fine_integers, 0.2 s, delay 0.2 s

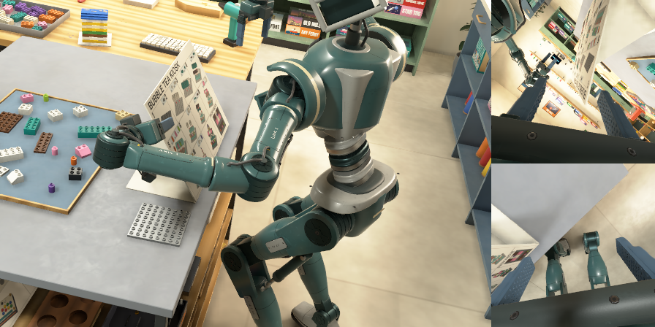R 412 -68 248, 0 0 -100, 0 -100 0, 110. L 183 540 255, 38 -89 -26, 74 46 -49, 70. Base. Camera -675 1328 979, 49 -66 -57, -74 -66 13
41197,-6805,24803,-31395,3,30,11000,18286,53953,25491,6207,19099,-11527,6963,0,0,0

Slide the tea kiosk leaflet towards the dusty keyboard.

41105,-6723,24862,-31414,3,2,11000,18186,54043,25462,6198,19080,-11520,6963,470,-336,-51
